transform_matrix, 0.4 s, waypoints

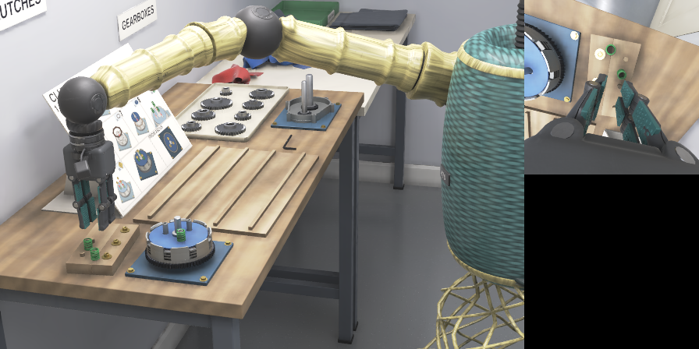R 911 113 82, -1 0 -100, 93 -37 -1, 27. Base. Camera 714 1639 793, -7 -92 -39, -100 9 -3
matrix: 0.366 0.931 -0.006 0.911 0.931 -0.366 0.002 0.113 0.000 -0.007 -1.000 0.082; gripper: 0.027
base: 0.000 0.000 0.000

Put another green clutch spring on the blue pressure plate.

matrix: 0.366 0.931 0.008 0.919 0.931 -0.366 0.002 0.108 0.005 0.006 -1.000 0.076
